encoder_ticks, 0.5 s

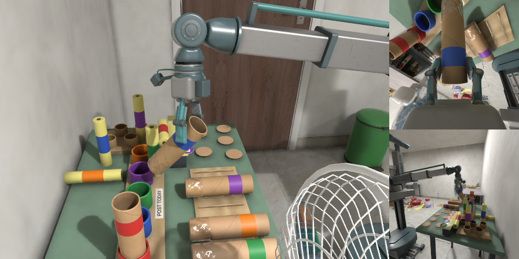R joints -3 99 186 187 16 -96 43, 878 109 218, 3 27 -96, -61 -76 -23, 51. Torso joints 579. Base. Camera 923 722 599, -8 -85 -51, -100 9 0
2011,3172,186,187,2226,954,2542,51,579,0,0,2048

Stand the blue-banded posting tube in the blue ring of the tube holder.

2011,3154,245,246,2388,850,2748,47,579,0,0,2048
